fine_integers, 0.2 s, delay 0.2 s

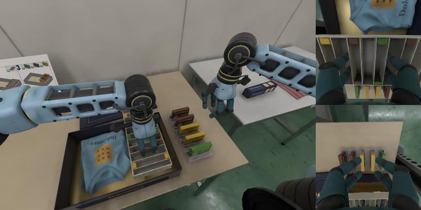R 382 -319 189, 0 1 -100, -100 1 0, 29, tips 18 -23 132, 19 23 131, -19 22 131, -19 -23 131. L 366 -55 131, 1 0 -100, 100 -1 1, 68, tips 19 41 131, 19 -43 131, -19 -43 131, -19 42 131. Base. Head -17 46. Camera 130 -28 555, 66 -20 -72, -30 -95 0
38164,-31895,18921,-22040,22291,215,2949,1844,-2256,13156,1857,2313,13119,-1857,2247,13120,-1857,-2306,13126,36588,-5476,13050,22299,22108,109,6814,1886,4145,13078,1857,-4289,13146,-1857,-4284,13133,-1857,4160,13137,0,0,0,-3030,8050

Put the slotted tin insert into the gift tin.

38132,-31805,18963,-22045,22297,179,2968,1844,-2262,13153,1857,2328,13115,-1857,2258,13115,-1857,-2297,13128,36561,-5392,13094,22290,22099,103,5318,1883,2686,12928,1857,-1822,12850,-1857,-1823,12829,-1857,1774,12827,-33,-3958,4,-3029,8050
